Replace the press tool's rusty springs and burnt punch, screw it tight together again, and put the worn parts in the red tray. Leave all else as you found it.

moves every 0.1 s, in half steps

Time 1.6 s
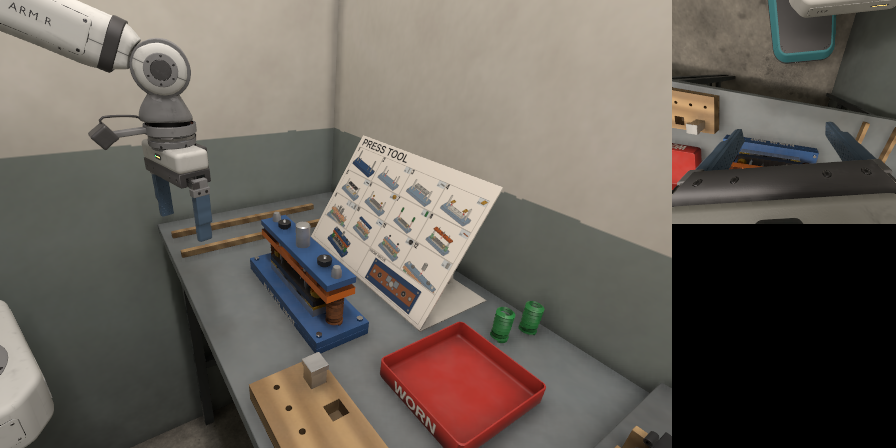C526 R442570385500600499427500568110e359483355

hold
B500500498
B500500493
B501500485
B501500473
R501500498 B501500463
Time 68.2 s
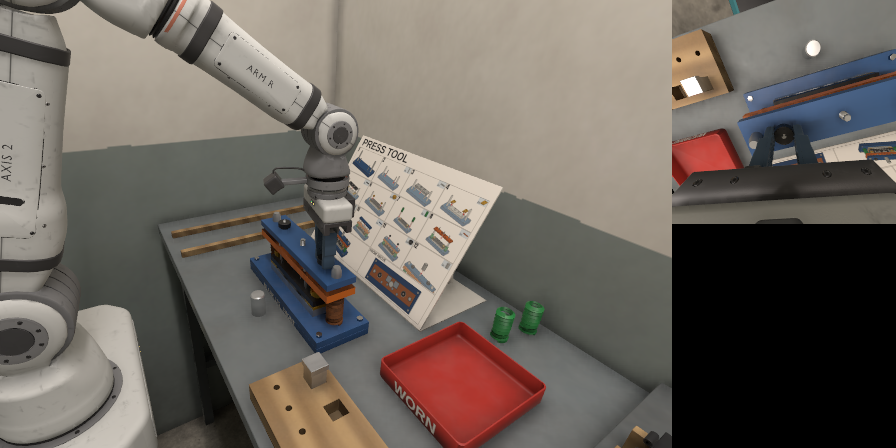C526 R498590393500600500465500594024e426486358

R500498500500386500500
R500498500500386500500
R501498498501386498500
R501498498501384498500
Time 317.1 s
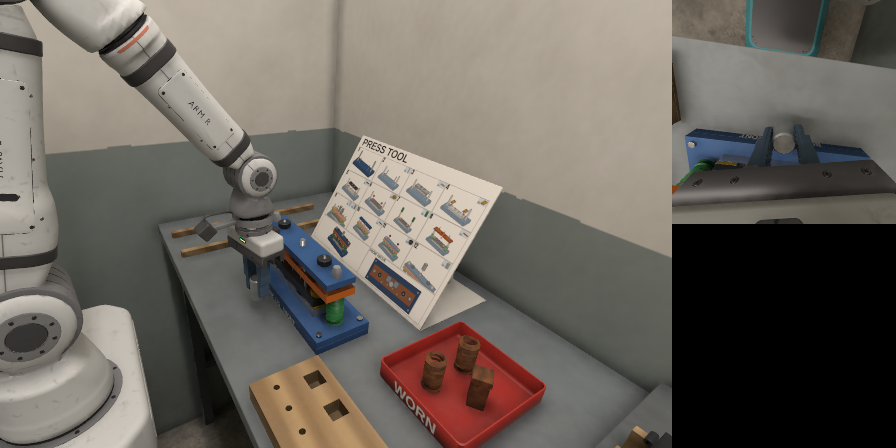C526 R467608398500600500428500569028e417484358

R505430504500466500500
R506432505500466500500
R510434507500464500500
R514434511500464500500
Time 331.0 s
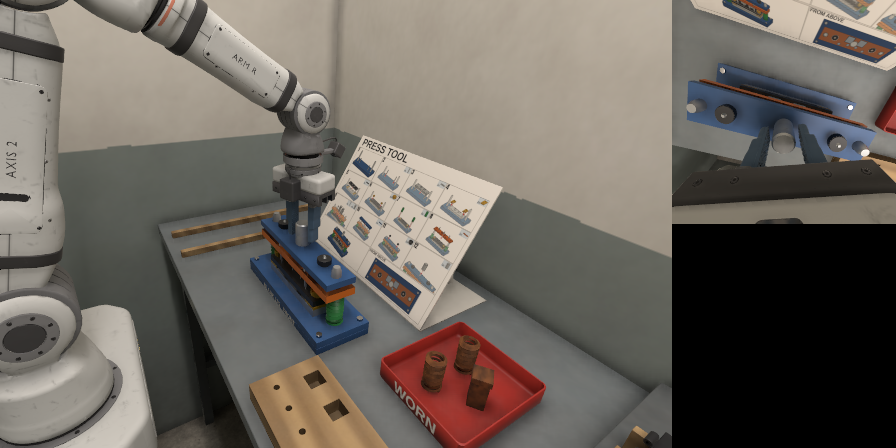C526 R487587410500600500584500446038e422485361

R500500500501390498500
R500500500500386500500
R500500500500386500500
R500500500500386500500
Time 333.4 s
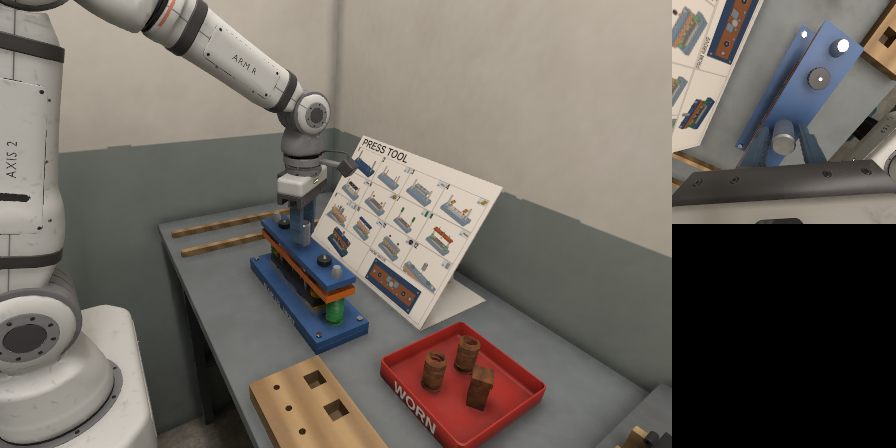C526 R487587410500600500472500404038e422485361

R500498500501386498500
R500500500498394499500
R500500500498432499500
R500500500500474500500
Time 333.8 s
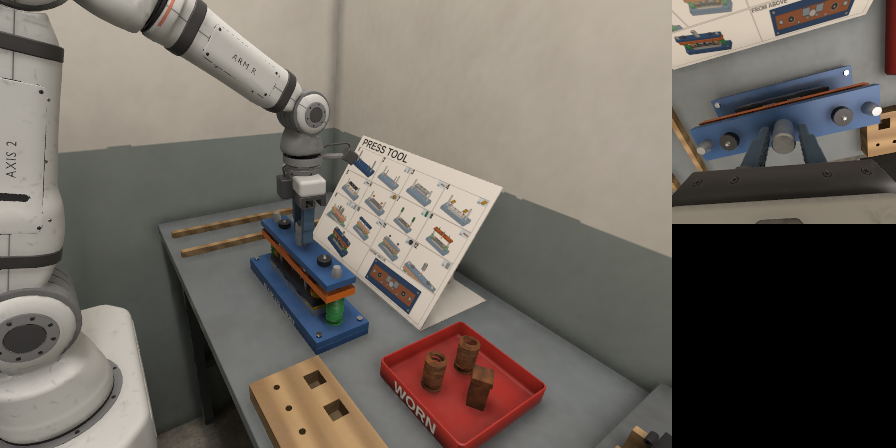C526 R487587410500600500541500409038e422485361

hold
hold
R500500500500502500462
hold
R500500500500500500500
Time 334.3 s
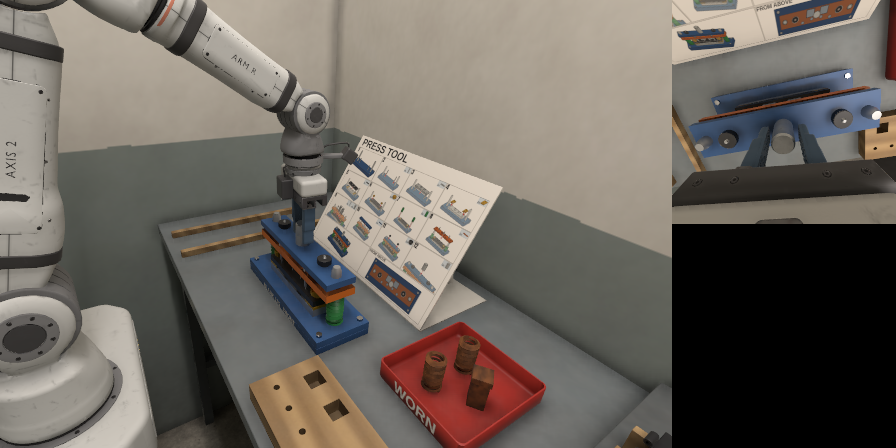C526 R487587410500600500542500409033e422485361

hold
hold
hold
R500500497500508500500
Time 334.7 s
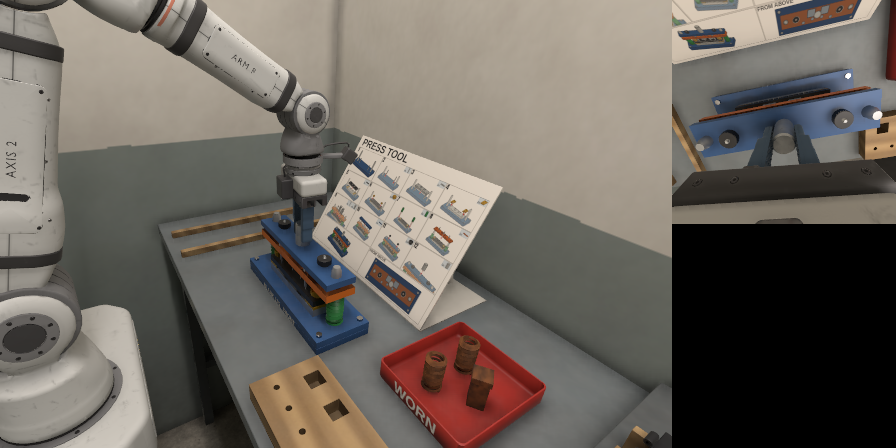C526 R487587410500600500542500409027e422485361

R500500497500546500500
R500500497500588500500
R500500497500610500500
R500500497502616501500
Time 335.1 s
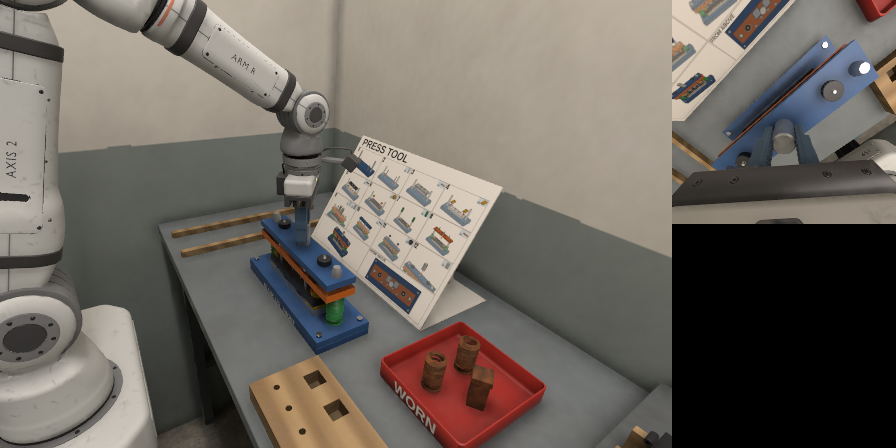C526 R487587410500600500481500402027e422485361

R498500499502616501500
R498500499502616501500
R500500500502616501500
R500500500502614501500
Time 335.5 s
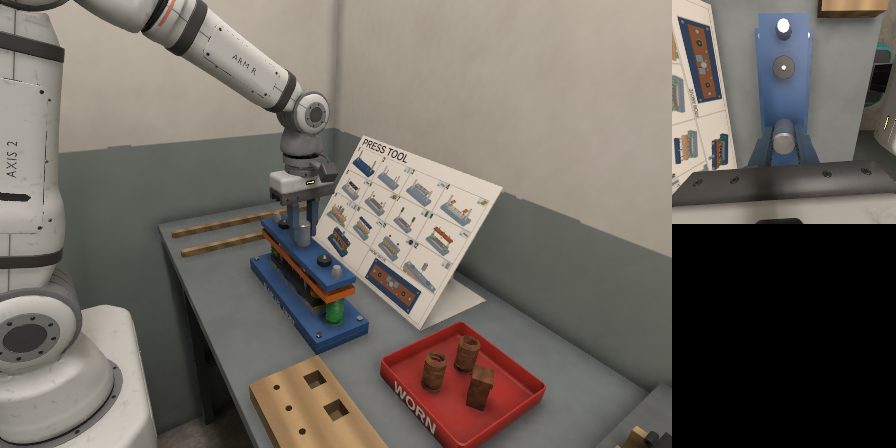C526 R487587410500600499414500449027e422485361

R500500500502614501500
R500500500502614501500
R500500500502614501500
R500500500503614500500
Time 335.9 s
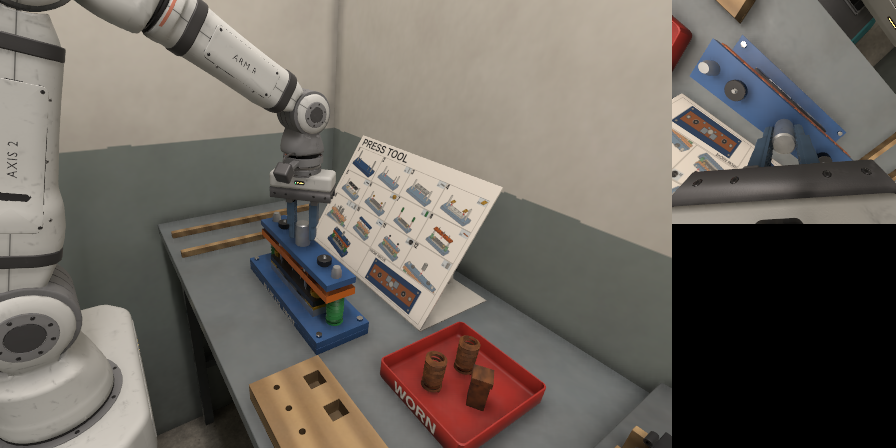C526 R487587410500600499405500530027e422485361

R500500500503614500500
R500500500503614500500
R500500500503614500500
R500500500503614500500
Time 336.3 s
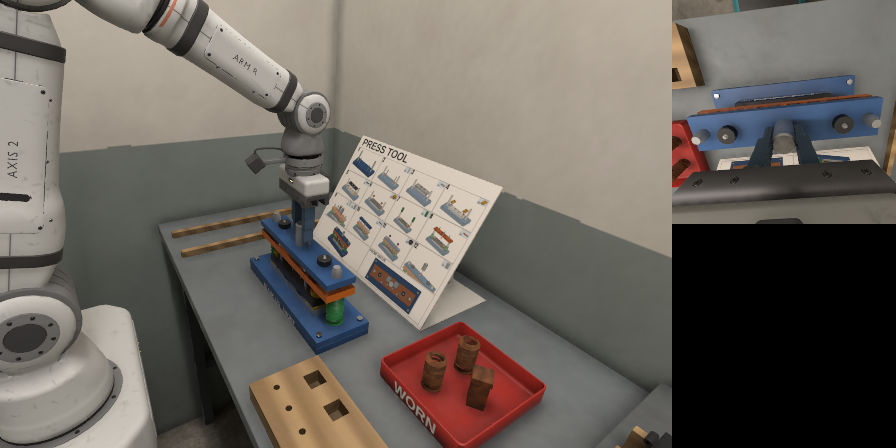C526 R487587410500600499458501591027e422485361

R500500500503614500500
R501500498503614500500
R501500498501614498500
R501500498501614498500
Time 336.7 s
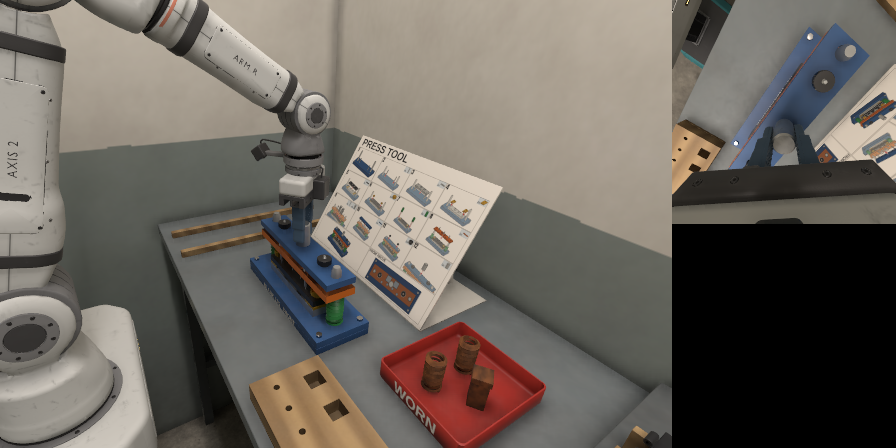C526 R487587410499600499539501592027e422485361

R501500498501614498500
R501500498501614498500
R501500498501616498500
R501500498500616500500
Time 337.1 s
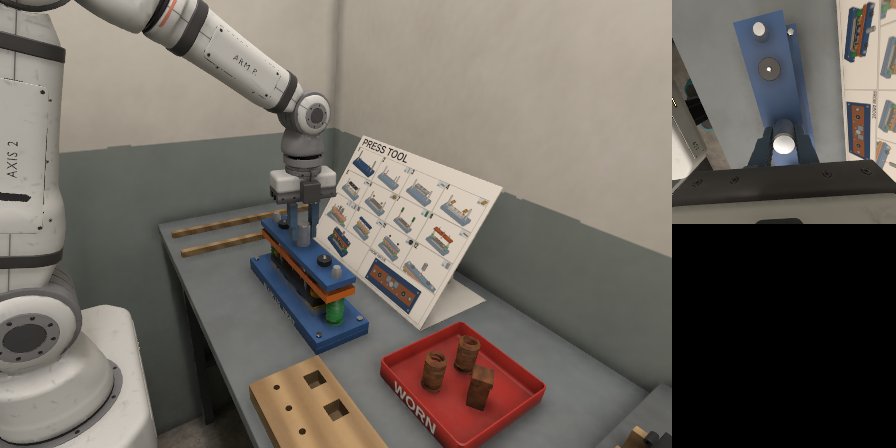C526 R487587410500600500591501541027e422485361

R501500498500614500500
R501500498500614500500
R501500498500614500500
R501500498500606500500
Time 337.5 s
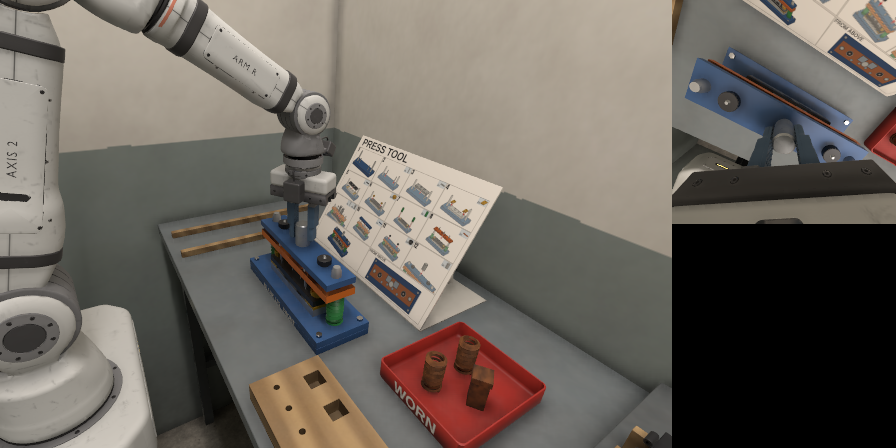C526 R487587410500600500592500460027e422485361

R500500497500568500500
hold
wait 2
R501500498500500500511
hold
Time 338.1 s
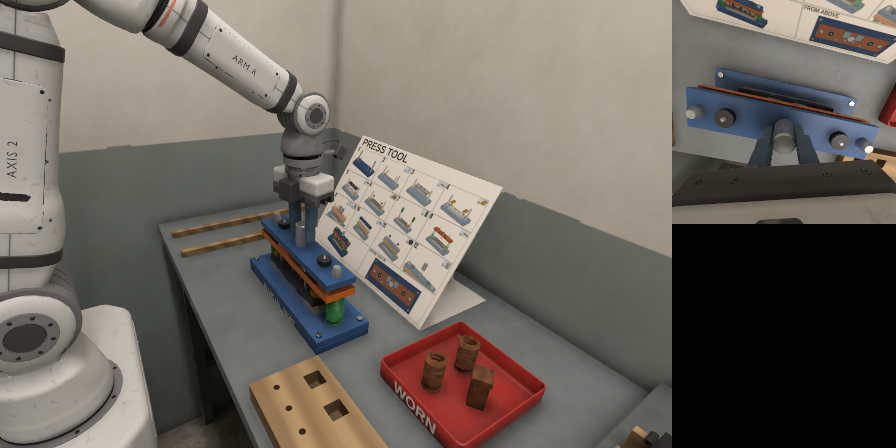C526 R487587410500600500575500434027e422485361

hold
hold
hold
hold
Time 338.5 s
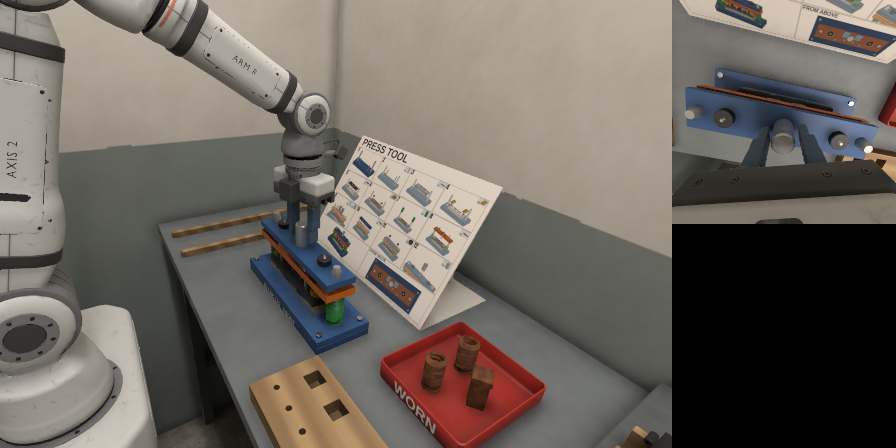C526 R487587410500600500575500434038e422485361

R498498499500474500500
R497498500500430500500
R499500502500398500500
R500500500501388498500
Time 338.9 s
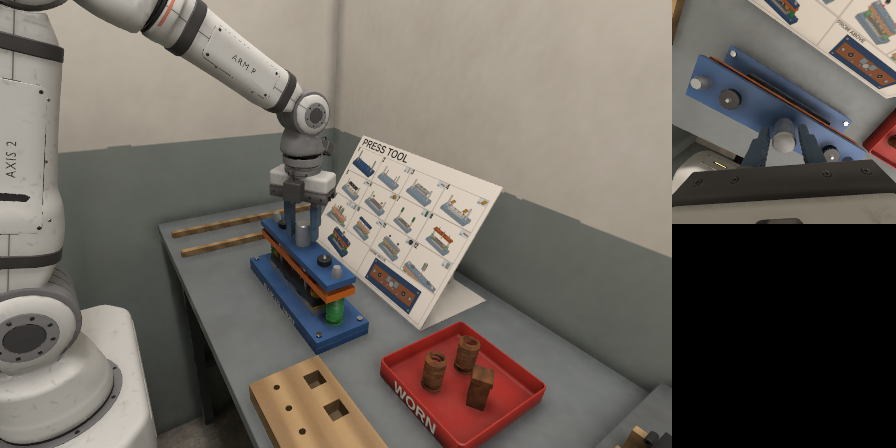C526 R487587410500600500596500472038e422485361

R501500498501386498500
R500500500500386500500
R500500500498386499500
R500500500498386499500
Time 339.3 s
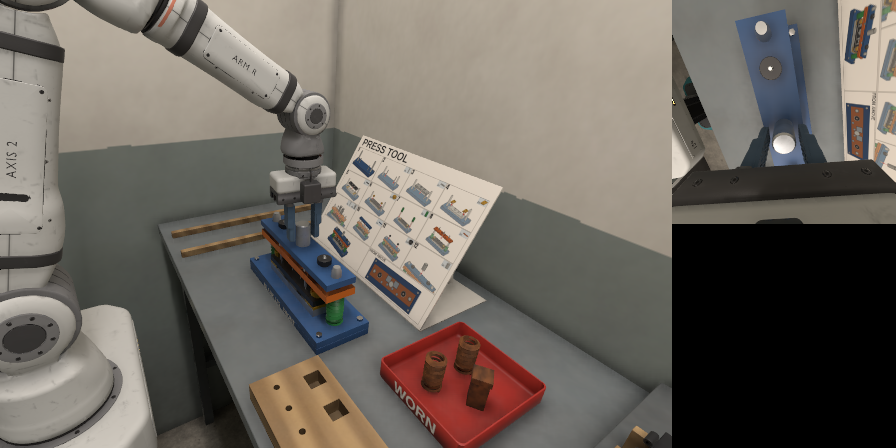C526 R487587410500600500585500553038e422485361

R498498499500386500500
R500500500500386500500
R500500500500386500500
R500500500500386500500
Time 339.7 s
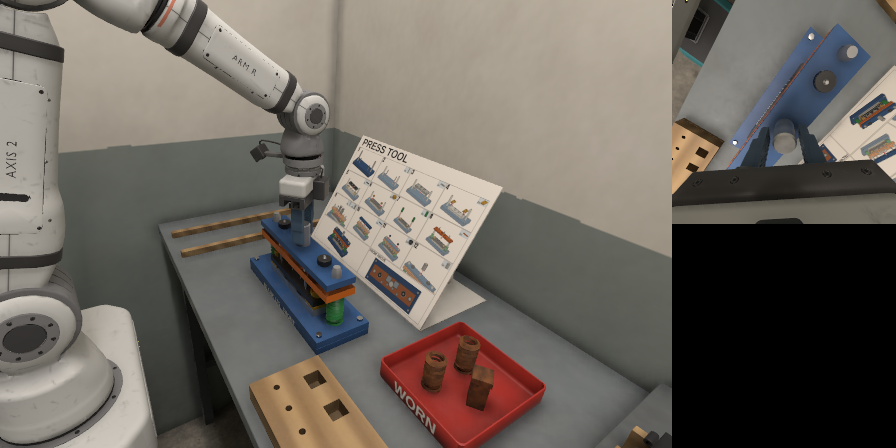C526 R487587410500600500518500598038e422485361

R500500500500386500500
R500500500498386499500
R500500500498386499500
R500500500500386500500
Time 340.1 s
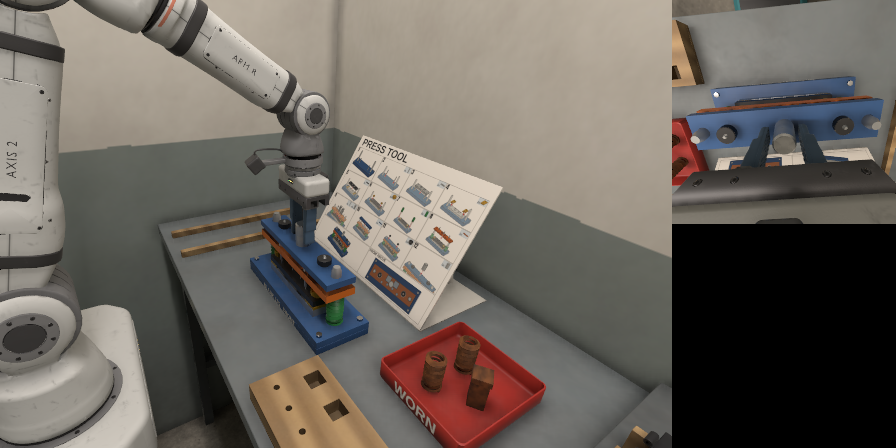C526 R487587410500600499439500579038e422485361

R500500500500386500500
R500498500501386498500
R500498500501386498500
R500500500500386500500
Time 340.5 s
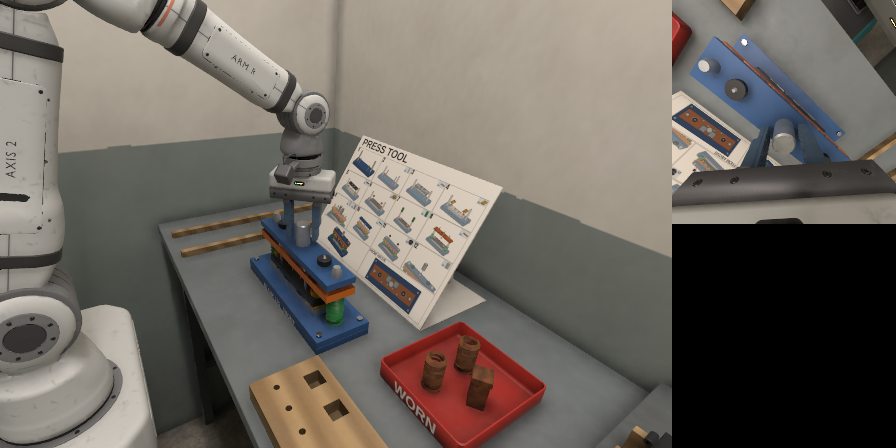C526 R487587410500600500400500507038e422485361

R500500500498386499500
R500500500498386499500
R500500500500386500500
R500500500500386500500
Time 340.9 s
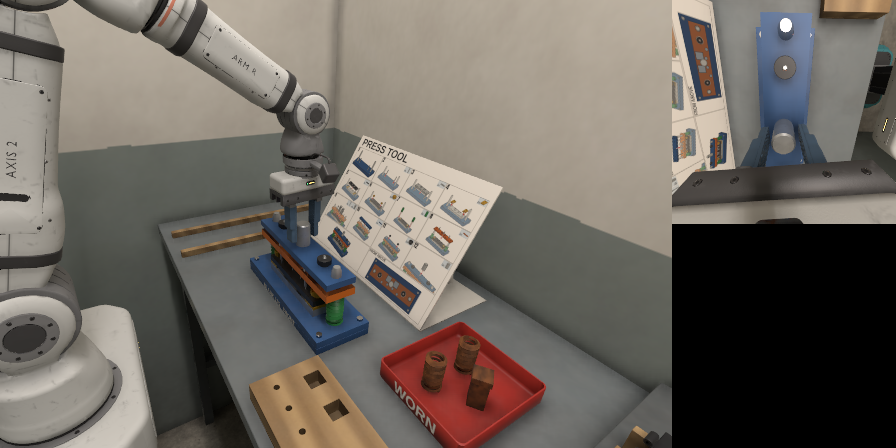C526 R487587410500600500428500431038e422485361

R500500500501386498500
R498498499501386498500
R500500500500386500500
R500500500498386499500
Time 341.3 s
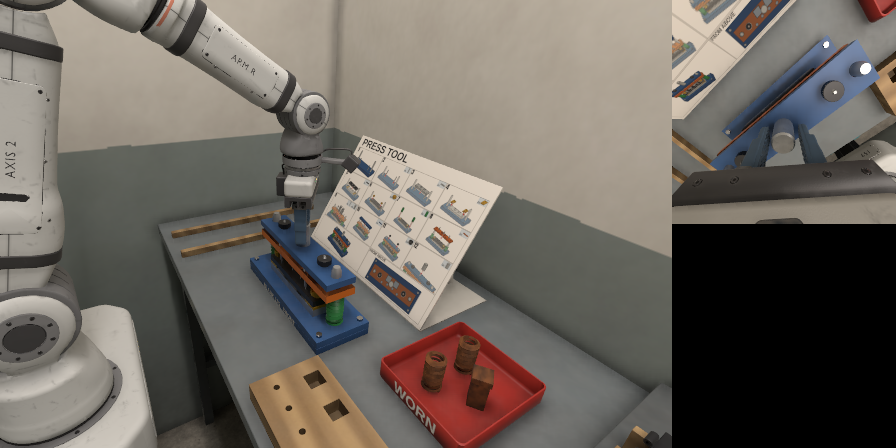C526 R487587410500600500503500400038e422485361

R500500500498410499500
R500498500500454500500
R500500500
hold
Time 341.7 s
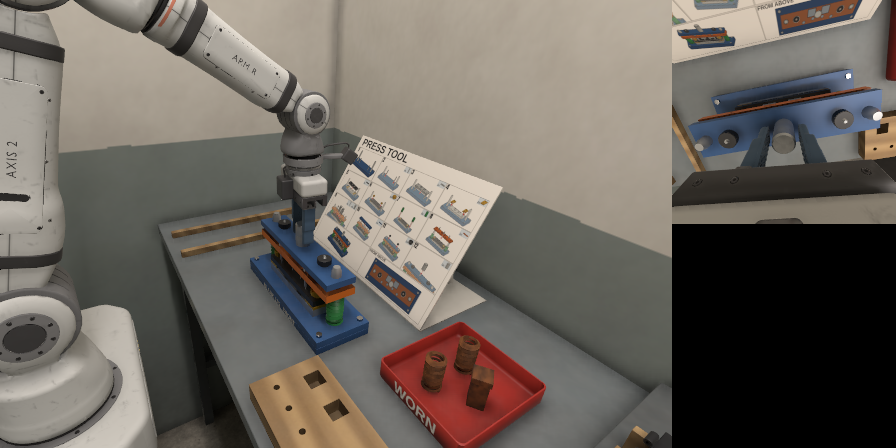C526 R487587410500600500543500410038e422485361

hold
hold
R500500500500500500462
hold
hold
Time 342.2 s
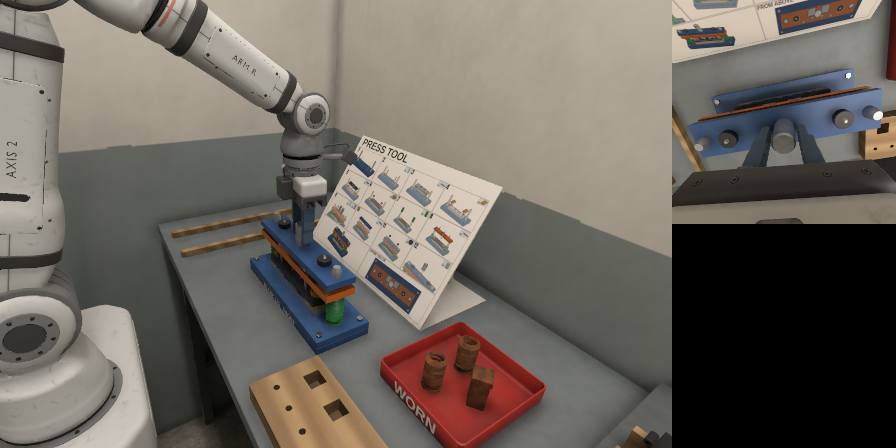C526 R487587410500600500543500410031e422485361

hold
hold
hold
R501500498500508500500
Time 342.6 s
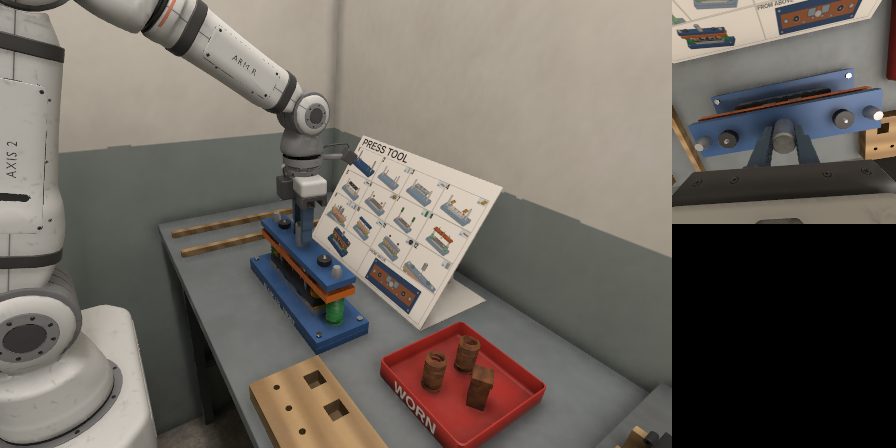C526 R487587410500600500542500409027e422485361

R501500498500548500500
R501500498500590500500
R501500498500610500500
R501500498500614500500
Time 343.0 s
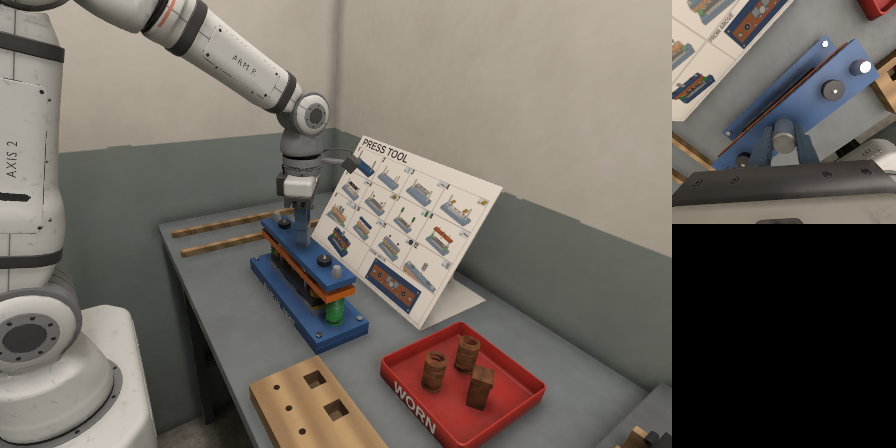C526 R487587410500600500481500402027e422485361

R501500498500614500500
R501500498502616501500
R501500498502616501500
R501500498502616501500
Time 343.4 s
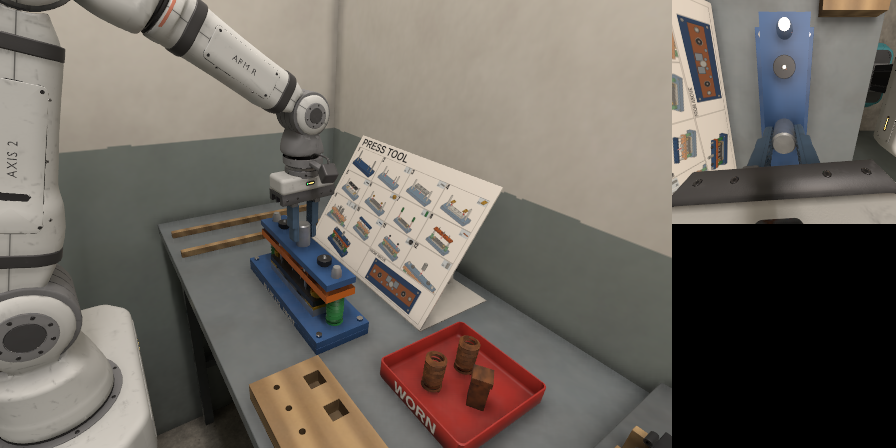C526 R487587410500600499420500440027e422485361

R500500497502616501500
R500500497502616501500
R500500497502614501500
R500500497502614501500
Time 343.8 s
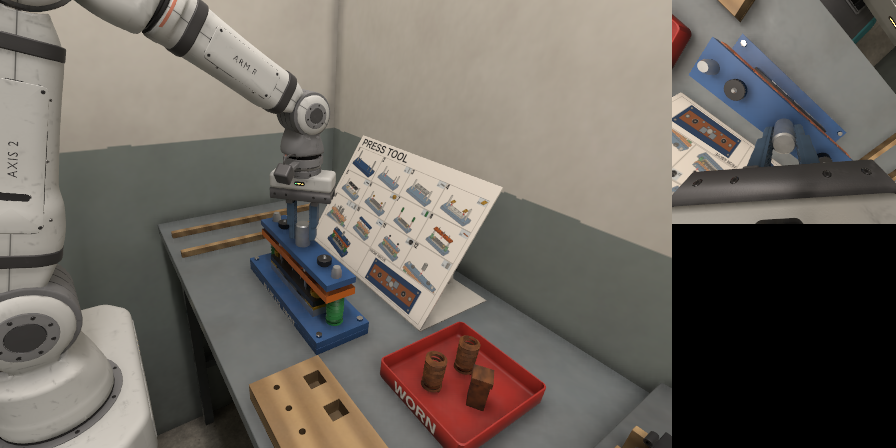C526 R487587410500600499404500529027e422485361

R500500497502616501500
R500500497502616501500
R500500497502616501500
R500500497502616501500
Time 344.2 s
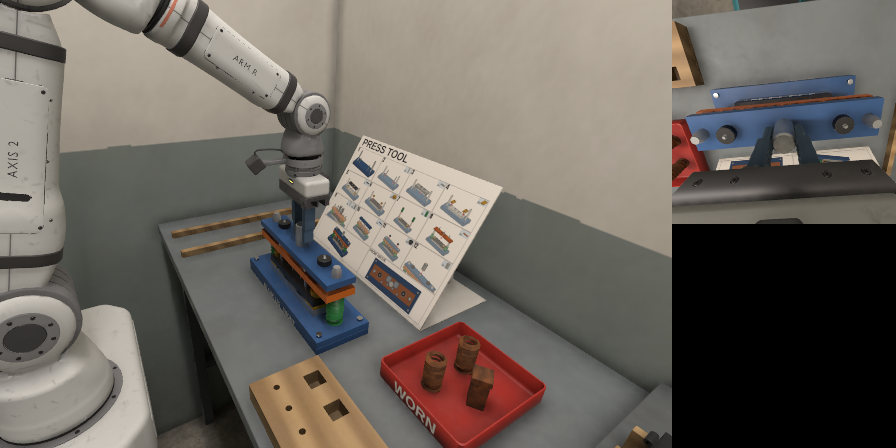C526 R487587410500600499458501591027e422485361

R498500499502616501500
R498500499502616501500
R498500499502616501500
R498500499502614501500
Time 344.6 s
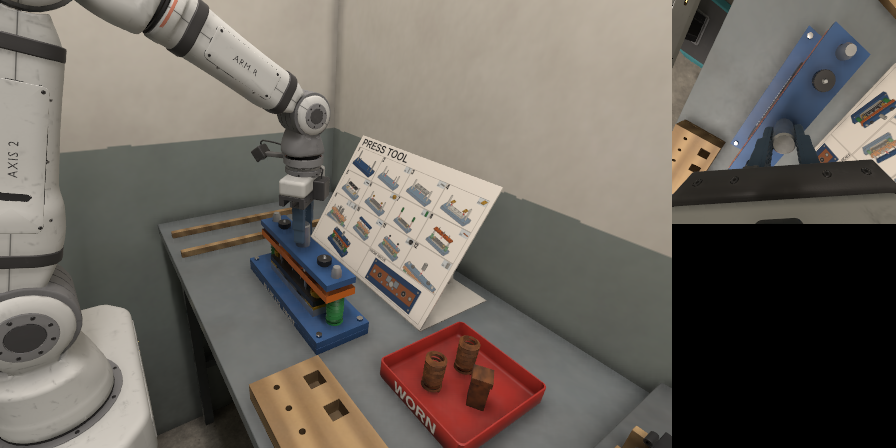C526 R487587410500600499540501592027e422485361

R498500499502614501500
R498500499503614500500
R500500500503614500500
R500500500503614500500
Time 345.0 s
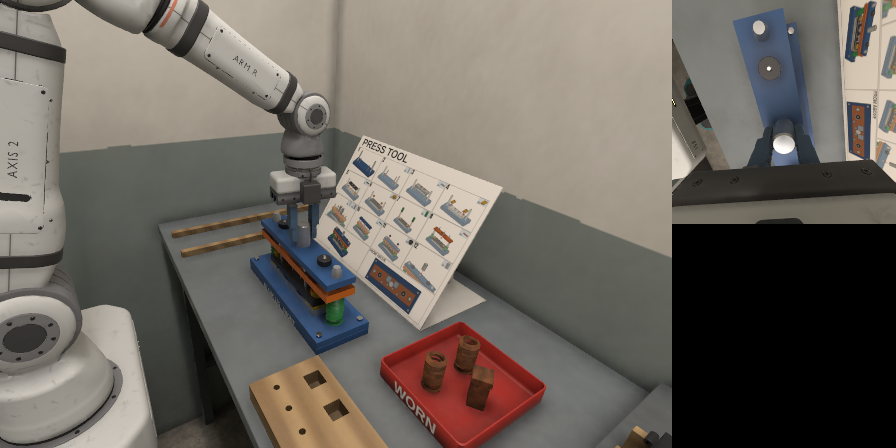C526 R487587410500600499595500532027e422485361

R500500500503614500500
R500500500503614500500
R500500500503616500500
R500500500503608500500
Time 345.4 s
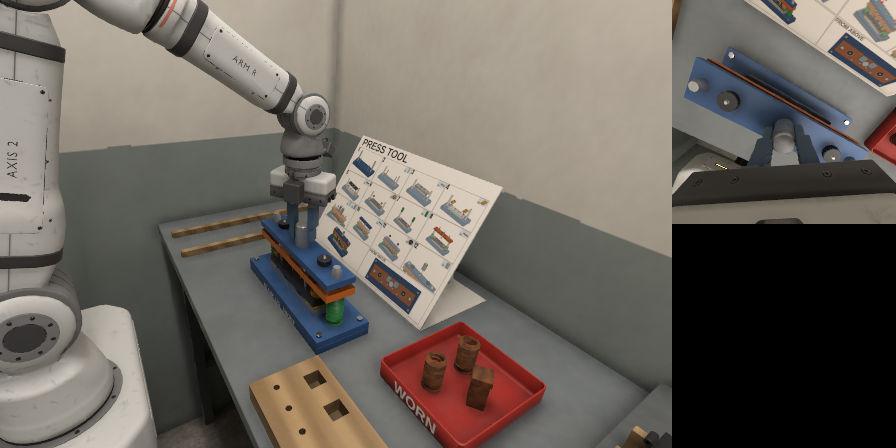C526 R487587410500600500587500451027e422485361

R500500500500568500500
hold
R500498500500504500500
hold
R500498500500500500511
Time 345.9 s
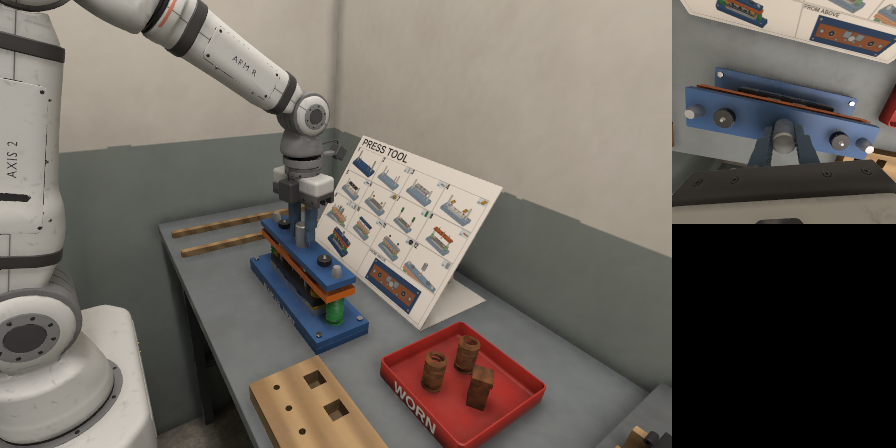C526 R487587410500600500576500434027e422485361

hold
hold
hold
hold
hold
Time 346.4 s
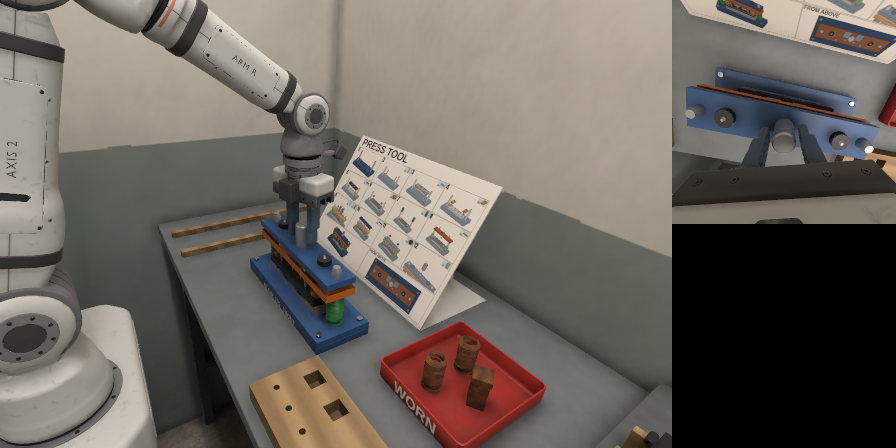C526 R487587410500600500576500435038e422485361

R500500500500492500500
R500500500500454500500
R500500500500412500500
R501500498500390500500
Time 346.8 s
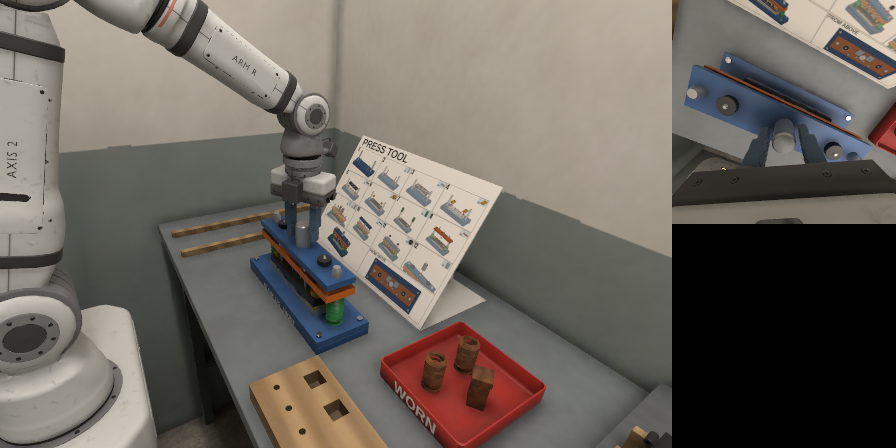C526 R487587410500600500593500462038e422485361

R501500498500386500500
R500500500500386500500
R500500500501386498500
R500500500501386498500
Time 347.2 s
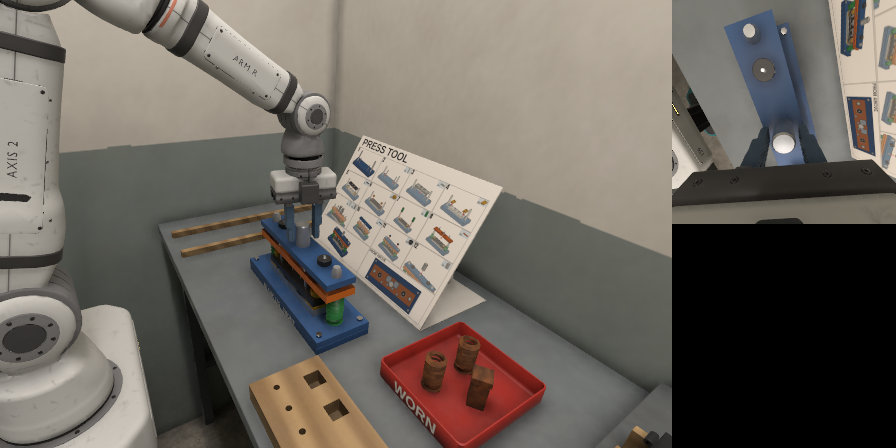C526 R487587410500600500590500544038e422485361

R498500499500386500500
R498500499498386499500
R500500500498386499500
R500500500500386500500
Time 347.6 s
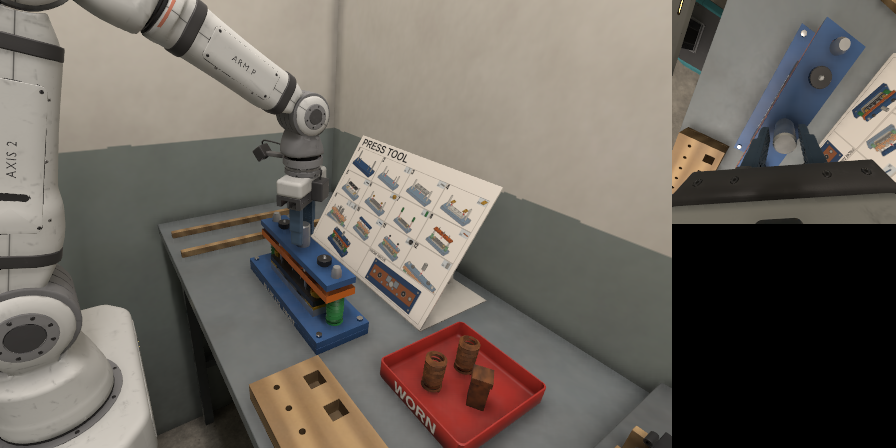C526 R487587410500600500528500596038e422485361

R500500500500386500500
R500500500500386500500
R500498500498386499500
R500500500498386499500
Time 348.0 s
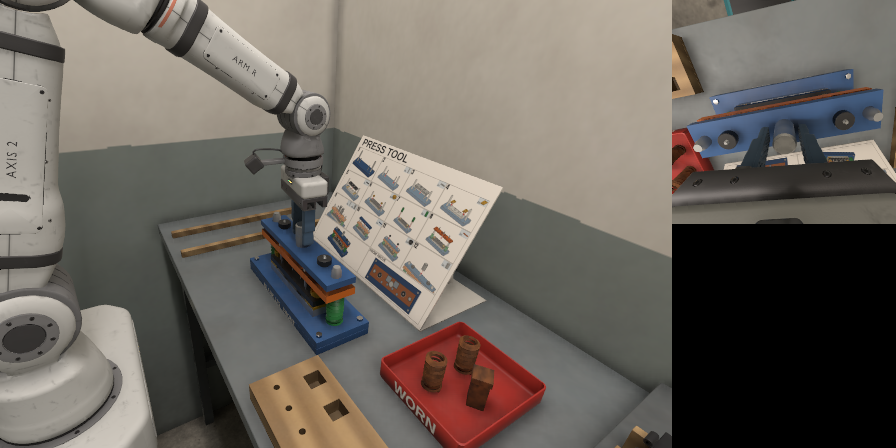C526 R487587410500600500447500585038e422485361

R500500500500386500500
R500500500500386500500
R500500500500386500500
R500500500500386500500
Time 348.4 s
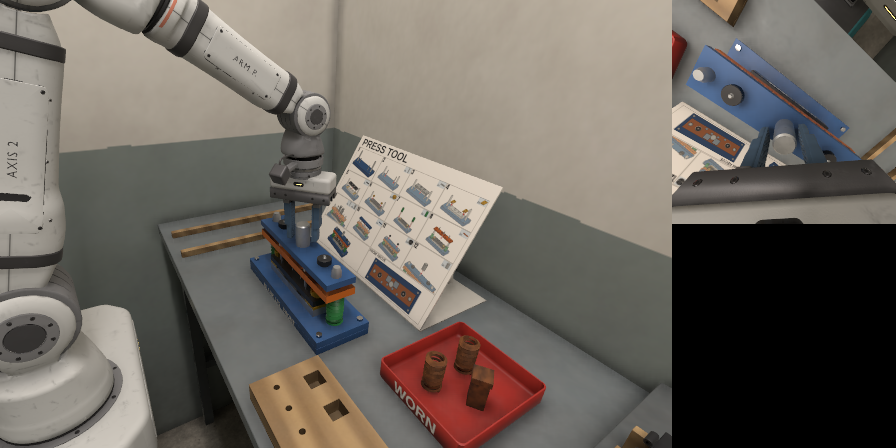C526 R487587410500600500402500518038e422485361

R500498500500386500500
R500498500501386498500
R500500500501386498500
R500500500500386497500
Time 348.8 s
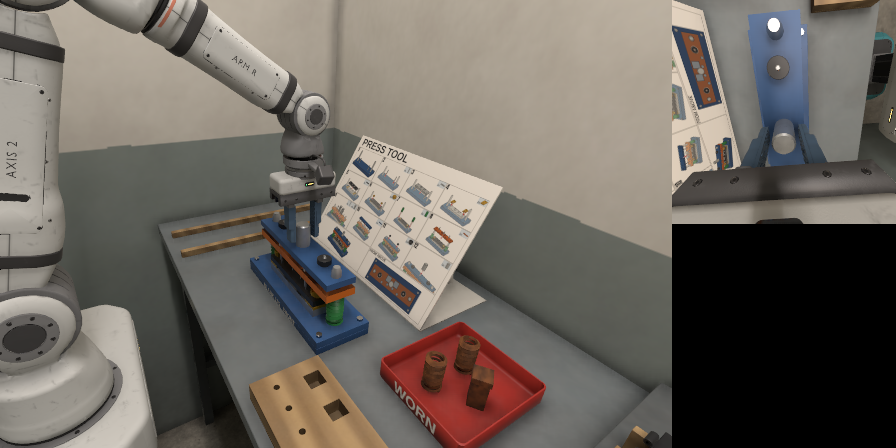C526 R487587410500600500421500439038e422485361

R500500500498386499500
R498500499500386500500
R500500500500386500500
R500500500500386500500
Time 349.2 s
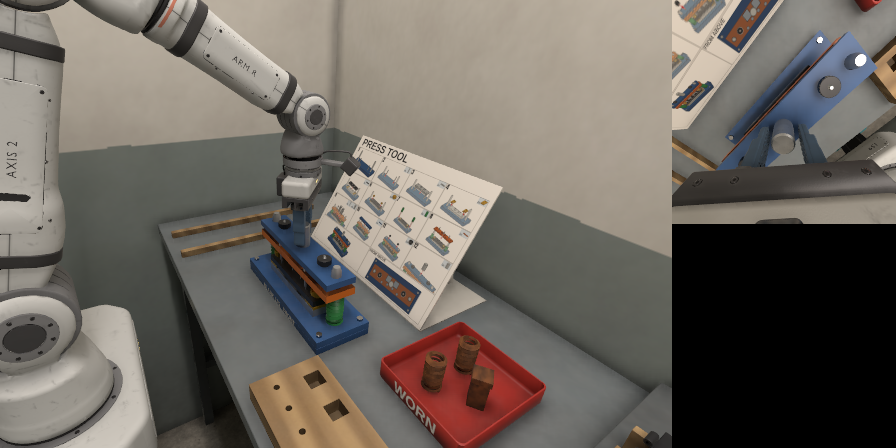C526 R487587410500600500493500400038e422485361

R500500500500394500500
R500500500501432498500
R500498500501474498500
hold
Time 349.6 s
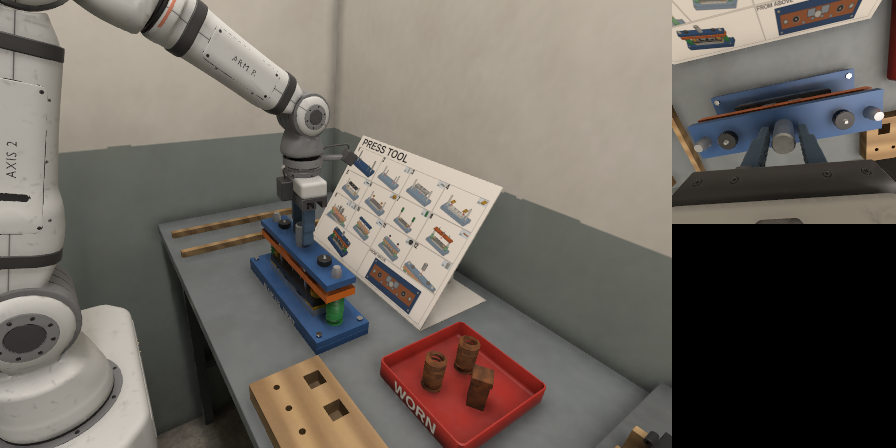C526 R487587410500600500543500410038e422485361

hold
R500500500500500500462
hold
hold
hold
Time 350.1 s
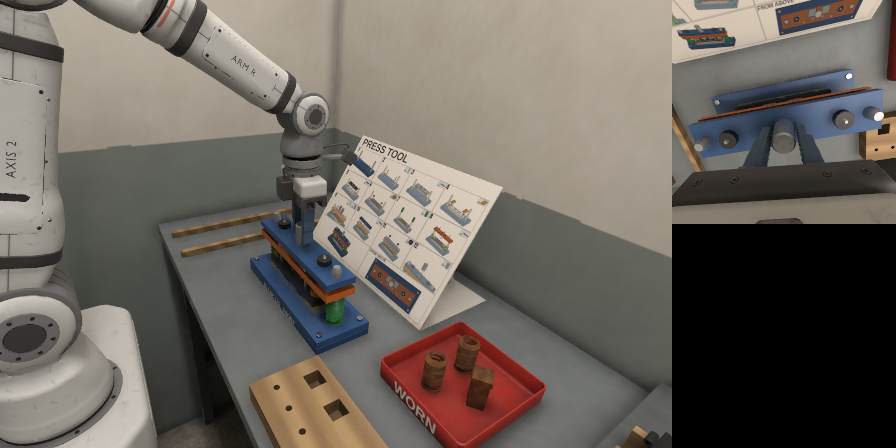C526 R487587410500600500543500410029e422485361

hold
hold
R501500498500508500500
R501500498500546500500
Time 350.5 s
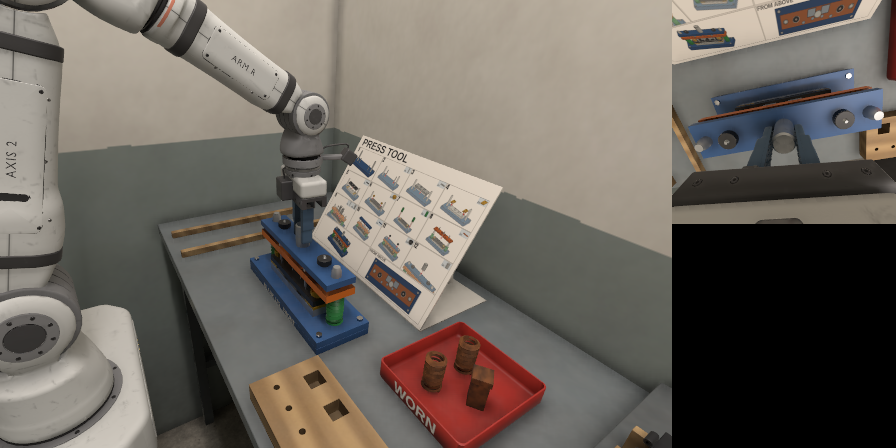C526 R487587410500600500541500409028e422485361

R501500498500584500500
R501500498500604500500
R501500498502610501500
R501500498502610501500
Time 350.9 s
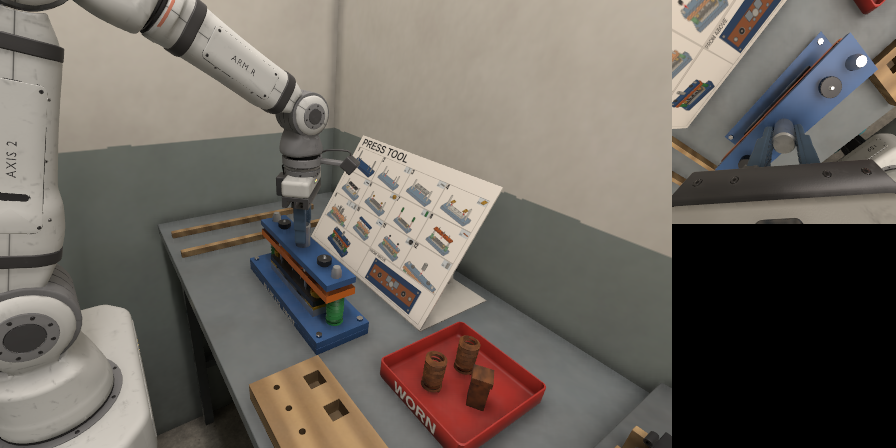C526 R487587410501600500474500403028e422485361

R501500498502610501500
R501500498502610501500
R501500498502610501500
R500500497502610501500
